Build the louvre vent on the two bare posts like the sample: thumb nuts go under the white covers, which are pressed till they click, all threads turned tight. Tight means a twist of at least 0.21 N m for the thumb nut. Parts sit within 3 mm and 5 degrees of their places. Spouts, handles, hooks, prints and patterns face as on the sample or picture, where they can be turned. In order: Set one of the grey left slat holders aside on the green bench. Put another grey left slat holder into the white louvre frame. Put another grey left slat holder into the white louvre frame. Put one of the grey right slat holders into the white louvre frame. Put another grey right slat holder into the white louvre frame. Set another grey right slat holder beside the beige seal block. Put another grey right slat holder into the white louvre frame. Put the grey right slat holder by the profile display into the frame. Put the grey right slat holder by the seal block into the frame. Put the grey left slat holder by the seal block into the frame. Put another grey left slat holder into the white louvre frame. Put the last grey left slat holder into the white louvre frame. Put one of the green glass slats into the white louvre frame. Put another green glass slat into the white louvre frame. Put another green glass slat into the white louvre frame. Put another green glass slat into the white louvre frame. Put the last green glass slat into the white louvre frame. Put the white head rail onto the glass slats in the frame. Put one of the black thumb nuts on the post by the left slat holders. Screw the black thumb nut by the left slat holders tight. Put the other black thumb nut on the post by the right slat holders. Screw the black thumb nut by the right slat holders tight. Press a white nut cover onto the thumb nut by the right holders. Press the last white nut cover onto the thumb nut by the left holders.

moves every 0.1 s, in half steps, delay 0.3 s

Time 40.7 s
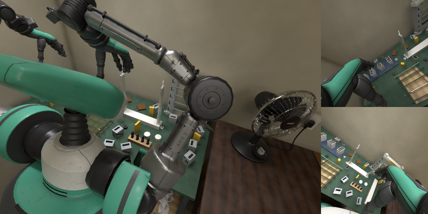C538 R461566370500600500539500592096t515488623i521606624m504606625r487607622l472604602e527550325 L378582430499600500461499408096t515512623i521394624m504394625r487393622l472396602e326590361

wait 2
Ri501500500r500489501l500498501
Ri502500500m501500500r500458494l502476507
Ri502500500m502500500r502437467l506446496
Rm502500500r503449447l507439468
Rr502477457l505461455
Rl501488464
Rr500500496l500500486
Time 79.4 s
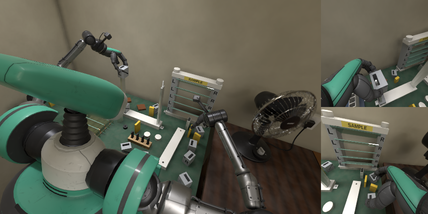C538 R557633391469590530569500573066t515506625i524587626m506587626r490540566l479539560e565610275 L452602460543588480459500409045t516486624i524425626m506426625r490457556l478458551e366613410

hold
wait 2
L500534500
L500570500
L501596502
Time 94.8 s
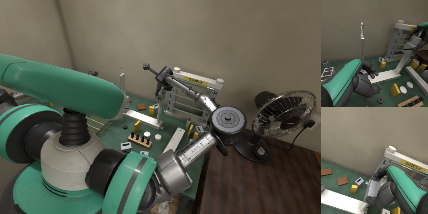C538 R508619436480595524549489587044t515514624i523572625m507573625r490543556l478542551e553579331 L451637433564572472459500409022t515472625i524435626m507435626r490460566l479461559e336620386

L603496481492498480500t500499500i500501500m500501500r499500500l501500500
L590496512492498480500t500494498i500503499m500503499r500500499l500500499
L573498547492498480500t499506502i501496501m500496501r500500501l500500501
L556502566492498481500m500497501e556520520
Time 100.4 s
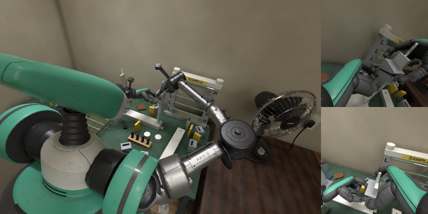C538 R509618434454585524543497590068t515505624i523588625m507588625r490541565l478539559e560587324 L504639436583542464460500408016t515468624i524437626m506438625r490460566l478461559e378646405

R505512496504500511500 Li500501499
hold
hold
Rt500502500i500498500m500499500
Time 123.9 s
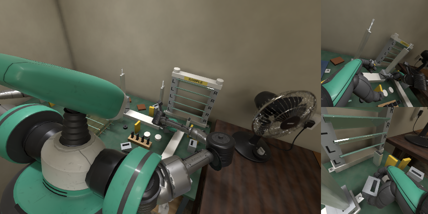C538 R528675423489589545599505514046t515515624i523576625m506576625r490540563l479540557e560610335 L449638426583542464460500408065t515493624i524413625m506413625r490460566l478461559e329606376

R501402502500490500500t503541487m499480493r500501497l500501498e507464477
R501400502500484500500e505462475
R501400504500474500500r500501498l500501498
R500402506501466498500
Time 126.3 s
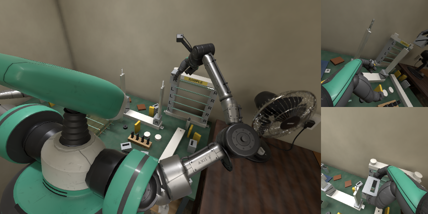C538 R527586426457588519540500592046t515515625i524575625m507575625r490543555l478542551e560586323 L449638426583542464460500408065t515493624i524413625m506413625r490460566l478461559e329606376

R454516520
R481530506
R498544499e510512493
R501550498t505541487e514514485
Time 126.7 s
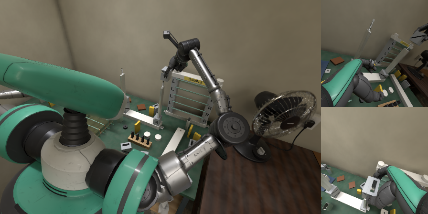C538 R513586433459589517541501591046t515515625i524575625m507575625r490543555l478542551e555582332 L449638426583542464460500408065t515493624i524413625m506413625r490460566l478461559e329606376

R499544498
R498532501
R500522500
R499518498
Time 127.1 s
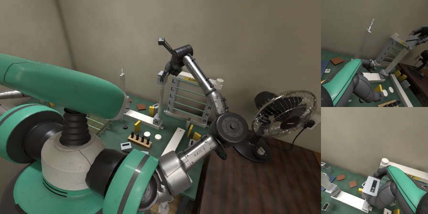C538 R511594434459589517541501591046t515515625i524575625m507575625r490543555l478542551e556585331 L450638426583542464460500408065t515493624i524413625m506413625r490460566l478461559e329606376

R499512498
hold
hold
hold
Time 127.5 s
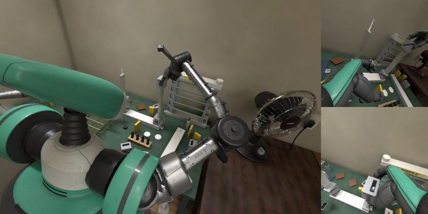C538 R511600434459589517541501591046t516515625i524575626m507575625r490543555l478542551e557587330 L449638426583542464460500408065t515493624i524413625m506413625r490460566l478461559e329606376

hold
hold
R498496501
hold
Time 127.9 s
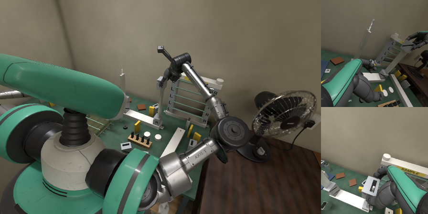C538 R511601434459589517541501591046t516515625i524575626m507575625r490543555l478542551e558587330 L450638426583542464460500408065t515493624i524413625m506413625r490460566l478461559e329606376

hold
hold
R498534499
R498572499
R500598500e517536488
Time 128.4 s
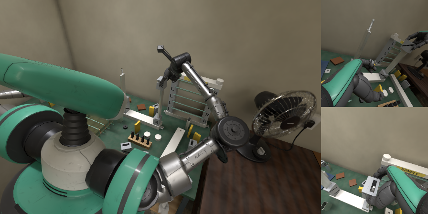C538 R511601434459589517541501591046t516515625i523575626m507575625r490543555l478542551e557587331 L450638426583542464460500408065t515493624i524413625m506413625r490460566l478461559e329606376

R498602501e514530490
R497606499
R497608499
R497610499
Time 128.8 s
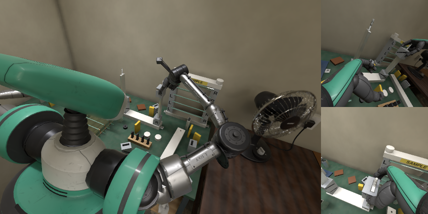C538 R511616434459589517541501591046t515514625i523575625m507575625r490543555l478542551e560592329 L450638425583542464460500408065t515493624i524413625m506413625r490460566l478461559e329606376

R496606499
R495594497e502526501
R495578497
R496552499
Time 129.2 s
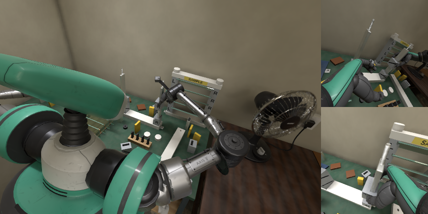C538 R511639434459589518541501591046t515515625i523575625m507575625r490543555l478542551e562600328 L450638426583542464460500408065t515493624i524413625m506413625r490460566l478461559e329606376

R496534499
R496514499
hold
R496504499
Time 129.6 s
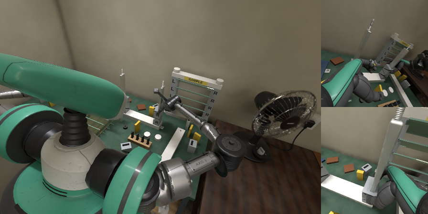C538 R511653434459589518541501591046t515515625i523575626m507576625r490543555l478542551e563605328 L450638426583542464460500408065t515493624i524413625m506413625r490460566l478461559e329606376

hold
R500498500500500500500
hold
hold
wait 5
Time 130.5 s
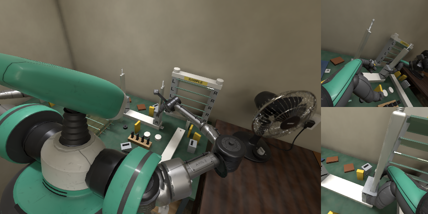C538 R511654434459589518541501591046t515515625i524575626m507575625r490543555l478542551e563606328 L449638426583542464460500408065t515493624i524413625m506413625r490460566l478461559e329606376

Rt505539488i499480495m498480493 Lt500498500i500501500m500501500
Rt502520497i499490499m499490498 Lt500495500i500506500m500505500
Rt500499500i499500500m501500500
Ri499501500m501501500 Lt500494500i500503500m500502500
Rt500499500i500502500m501502500 Lt501482498i499507500m500507499r500500498l501500498
Rt500499500i500502500m500502500 Lt500496500i500503500m500503500r500500499l501500500
Rt501498500i500503500m500503500 Lt500504500i500499500m500501500r500500501
Rt501493500i500508500m500508500r500499502l500499501 Lm500497500r500500501l500500501
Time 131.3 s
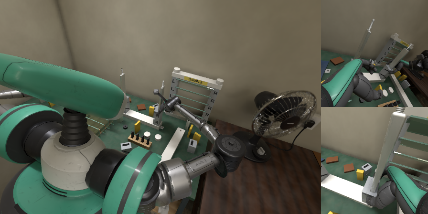C538 R511654434459589518541500591050t515512625i523577626m507577626r490543555l478542551e563606328 L449638426583542464460500408054t515487624i524418625m506418625r490460566l478461559e329606376

Ri500509500m499509500r500498506l501498505 Lm500498500
Rt500496500i500506500m499506500r500498504l500498504
Rr500498507l501498504
R507484496t500501500l500499504 L496488516502500508500
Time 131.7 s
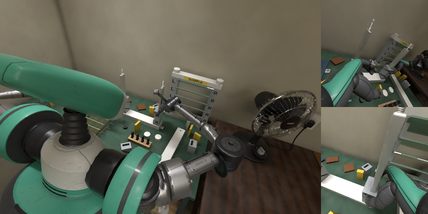C538 R511654434459589518541501591060t515508625i523583626m507583626r490543557l478541551e563606328 L449638426583542464460500408052t515486624i524419625m506419625r490460566l479461559e329606376

R518460490r500499505 L490470543505500517500
R531442478r500500502l500500503 L484462557504498528500
R537438465r500500501 L480464556504494532500
R538450455 L484480536503492537500
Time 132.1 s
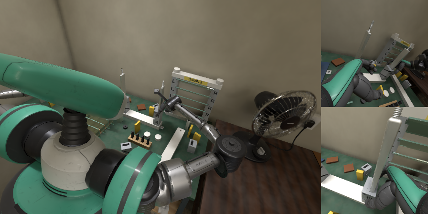C538 R512651433459589518541500591066t515506625i523587626m506587626r490540564l478539557e563606327 L449636428582546464460500408054t515487624i524419625m506419625r490460566l479461559e329607376

R532470446 L494500508501492537500
R520486456 L503524476499492538500
R508496479 L509544447499492538500
L519556438497492537500
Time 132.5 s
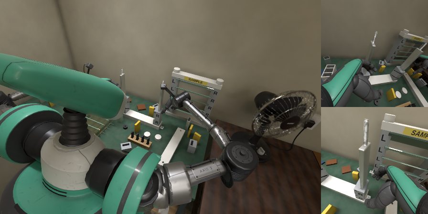C538 R520640425459589518542500591066t515506625i523587626m506587626r490540566l478539559e566603318 L445632438570565469465493407054t515487624i524418625m506419625r490460566l479461559e333619383

L530556441492492536500
R501500502498500501500 L546544459490490535500
L561530481490490535500
L576516504490490535500
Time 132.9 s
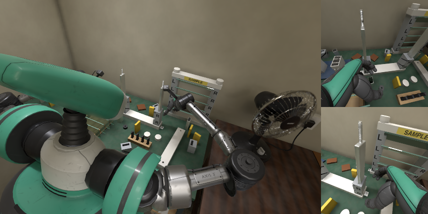C538 R521639421459589518541500591066t515506625i523587626m506587626r490540566l478539559e567604312 L447642428552580471474482405054t515487624i524418625m506419625r490460566l479461559e338624388

L589506523488490535500
L592500534489486533500
L590502541491484526500e627460545
L575506548496480516500e592454528
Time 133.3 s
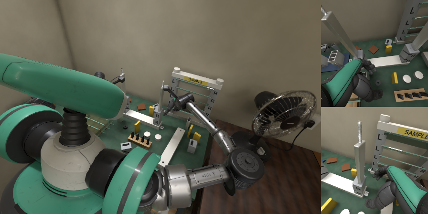C538 R521639421459589518541501591066t515506625i523587626m506587626r490540566l478539559e567604312 L460647426533588467488470405054t515487624i524418625m506419625r490460566l479461559e360634403

L557508556504474507500e565470514
L545512559508472500500
L542514560510472497500
L540518561510472497500
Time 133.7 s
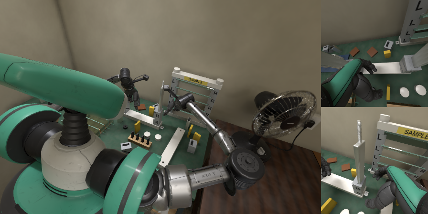C538 R522640421459589518541501591066t515506625i523587626m506587626r490540566l478539559e567604312 L478648435522592467506464407054t515487624i524418625m506419625r490460566l479461559e388628414

L538516562506472494500
L532514563505472490500
L529514566504472486500
L530516570504472484500
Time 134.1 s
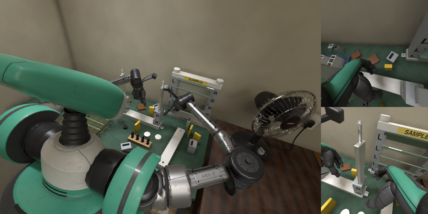C538 R521639421459589518541501591066t515506625i523587626m506587626r490540566l478539559e567604312 L487651448529593478525470408054t515487624i524418625m506419625r490460566l479461559e399626414

L534522575502474485500e544490493
L536526570501476489500
L538528562498480494500
L527522540499486498500
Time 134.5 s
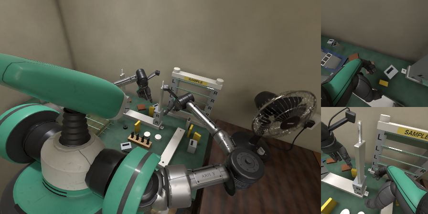C538 R521639421459589518541501591066t515506625i523587626m506587626r490540566l478539559e567604312 L494654463540591487541469414054t515487624i524418625m506419625r490460566l479461559e408625413

L510510518
L500504506
hold
L500502500499500498500t500499500i500501500
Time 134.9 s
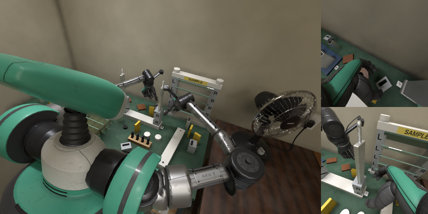C538 R522640421459589518541501591066t515506625i523587626m506587626r490540566l478539559e567604312 L501659473543590491550468420054t515487624i524418625m506419625r490460566l479461559e422621410

L503514497499498498500i500502500m500501500
L509536495499494498500
L517552495
L522554495
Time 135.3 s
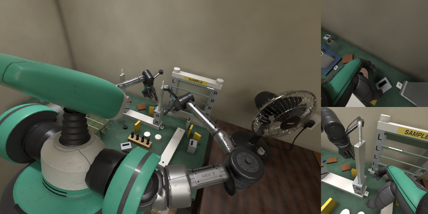C538 R521639421459589518541501591066t515506625i523587626m506587626r490540566l478539559e567604312 L501660474544589491550467420053t515487624i524419625m506419625r490460566l479461559e422621409

L525550494
L524546495
L520536496
L514526498
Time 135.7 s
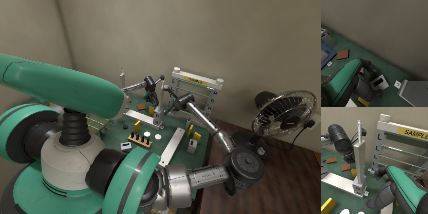C538 R521640421459589518541501591066t515506625i523587626m506587626r490540566l478539559e567604312 L505670473545589492552467421051t515486624i524420625m506420625r490460566l479461559e426624407

L508516500502498499500e511494495
hold
hold
Lr500500501
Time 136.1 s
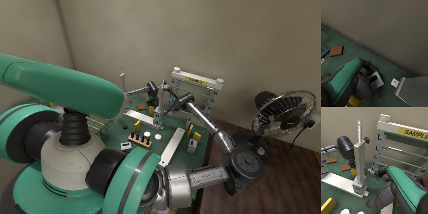C538 R521639421459589518541501591066t515506625i523587626m506587626r490540566l478539559e567604312 L509678472545589492552467421051t515486624i524420625m506420625r490460566l479461559e432626404

hold
Li500505500m500505500
hold
Li500505500m500505500
Li500505500m500505500
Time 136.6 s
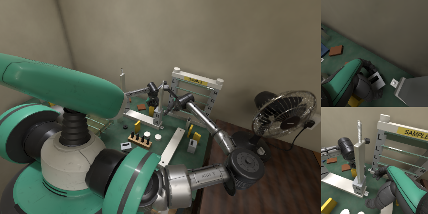C538 R521639421459589518541501591066t515506625i523587626m506587626r490540566l478539559e567604312 L509678472545589493552467421052t515487624i524420625m506420625r490460566l479461559e432625404

Li500505500m500505500
Li500505500m500505500
Li500502500m500505500
Lm499500500
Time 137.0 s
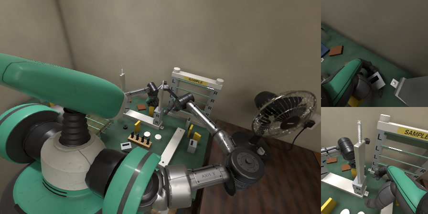C538 R521639421459589518541501591066t515506625i523587626m506587626r490540566l478539559e567604312 L509678472545589493552467421046t515487624i524426625m506426625r490460566l479461559e432625404

Lt501482498i499507499m500506498r500500498l500500499
Lt503467493i498514496m500512495r500500497l500500497
Lt504459488i498520494m500518493l501500497
Lm499518492r500500497
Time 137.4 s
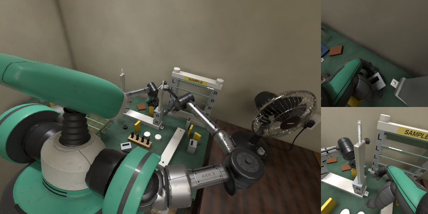C538 R521639421459589518541501591066t515506625i523587626m506587626r490540566l478539559e567604312 L509678472545589493552467421044t515488624i524429625m506430626r490460566l479461559e432625404

L500480500t503461488i497523493m499521492r500500497l501499498
L499448498t503462488l501499498e493472511
L497420497500502500500r500500497l500500498e486460515
L492408494500504500500l500500498e482462516
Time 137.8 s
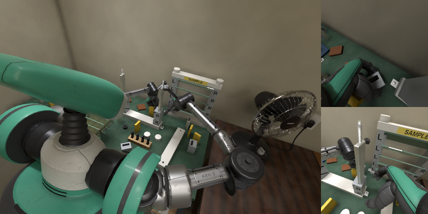C538 R521639421459589518541501591066t515506625i523587626m506587626r490540566l478539559e567604312 L509678472545589493552468421037t515482624i524430625m507430625r490460563l479461557e432625404

L481416485498514501500t505461487m498521491r500500497l500500498e460478525
L466430473498526501500
L453456462500534500500r500499498l500499498
L447478458500538500500
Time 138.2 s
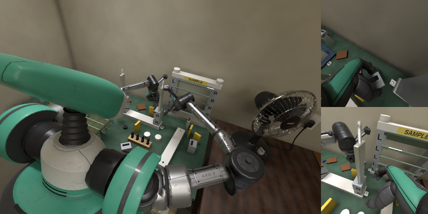C538 R521639421459589518541501591066t515506625i523587626m506587626r490540566l478539559e567603312 L508664471545589493552468421037t514483624i524431626m508430625r490460560l479460554e429619407

L446494454500540500500
L449500455500540500500r499499499l500499499
L452504454498538501500
L454504453498538501500
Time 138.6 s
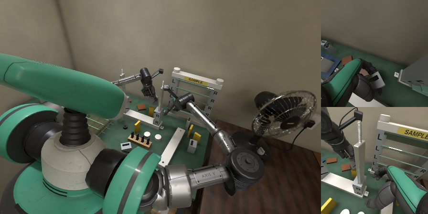C538 R521639421459589518541501591066t515506625i523587626m506587626r490540566l478539559e567604312 L500653464542589483533468411037t515482624i523430626m507430625r491459557l479459552e412620413

L454506451500540500500r500498499
L456506451500540500500
L458508450498540501500
L459508450498538501500
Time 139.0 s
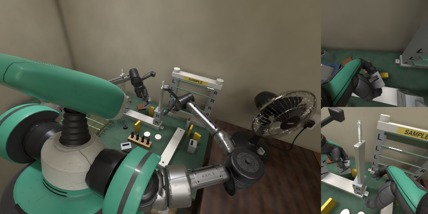C538 R521639421459589518541501591066t515506625i523587626m506587626r490540566l478539559e567604312 L489654454536589472507468406037t515482624i523430626m507430625r490458557l478458551e396625415

L461510447500538500500
L463510447500538500500
L463510447500538500500
L465512446498538501500
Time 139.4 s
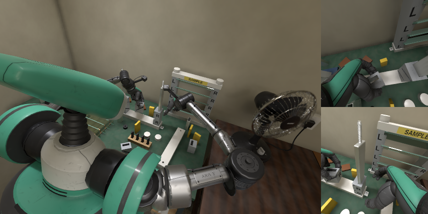C538 R521639421459589518541501591066t515506625i523587626m506587626r490540566l478539559e567604312 L480655443526589464480468407037t515482624i523430626m507430625r490457556l478458551e383628413

L466514444498538501500
L466512444500538500500
L466512444500538500500
L466512444500538500500e466498485
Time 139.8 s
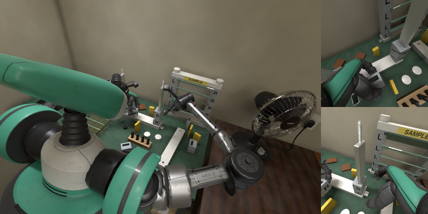C538 R521639421459589518541501591066t515506625i523587626m506587626r490540566l478539559e567604312 L471658431515589458455468416037t515482624i523430626m507430625r490457556l478458551e373630410

L466512445500538500500e466496485
L466512444498538501500e471498486
L466512444498538501500e473500485
L466512444500538500500
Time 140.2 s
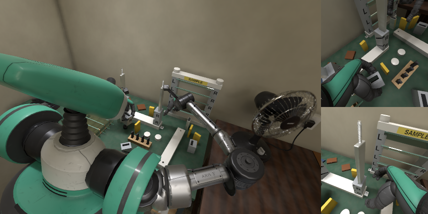C538 R521639421459589518541501591066t515506625i523587626m506587626r490540566l478539559e567604312 L463661419503590456434469432037t515482624i523430626m507430625r490457556l478458551e365631407

L466512444500538500500
L466512444501538502500
L470510451501534502500
L477508459500526500500
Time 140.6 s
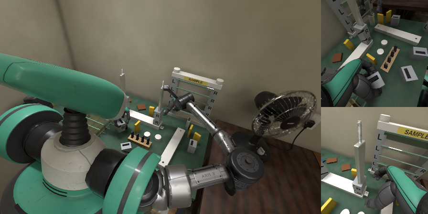C538 R521639421459589518541501591066t515506625i523587626m506587626r490540566l478539559e567604312 L456663407490590457417469454037t515482624i523430626m507430625r490457556l478458551e358631403

L486506475498516501500
L495502489
hold
L500498500500500500500
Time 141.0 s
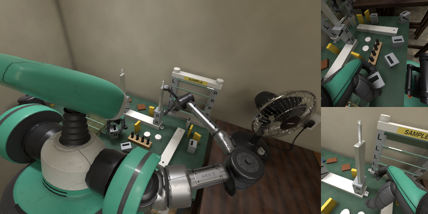C538 R521639421459589518541501591066t515506625i523587626m506587626r490540566l478539559e567604312 L449666397480590461408468475037t515482624i523430626m507430625r490457556l478458551e354631400

hold
L500514500
L498538501
L496548501498500501500
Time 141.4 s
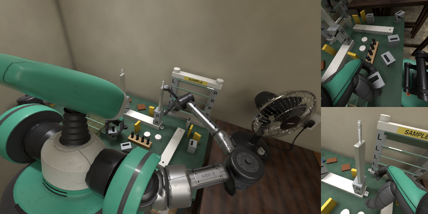C538 R521639421459589518541501591066t515506625i523587626m506587626r490540566l478539559e567604312 L448666395478589461408468478037t515482624i523430626m507430625r490457556l478458551e354631400

L498540501
L500528500
L500518500
L499510498
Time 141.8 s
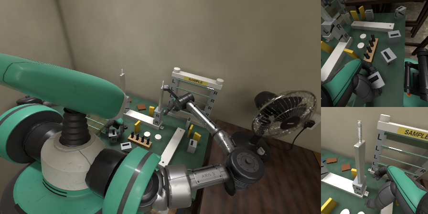C538 R521639421459589518541501591066t515506625i523587626m506587626r490540566l478539559e567604312 L448674395478589460408467479037t515482624i523430626m507430625r490457556l478458551e353633399

hold
L500500500
hold
Lt504464489i498521493
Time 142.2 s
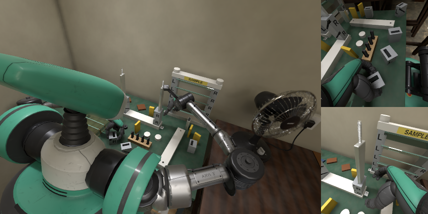C538 R521639421459589518541501591066t515506625i523587626m506587626r490540566l478539559e567604312 L448677395478589460408468478037t515482624i523430626m507430625r490457556l478458551e352635398

Lt502482497i499510498m499510497
Lt499500500i499500500m500500501
Lt500501500i499499500m500499500
Lt500501500i500498500m500498500
Lt500501500i500498500m500498499
Lt500502500i500497500m500497500
Lt500506500i500491500m500491500r500500503l500501501
Lt500505500m500491500r500500504l500502505
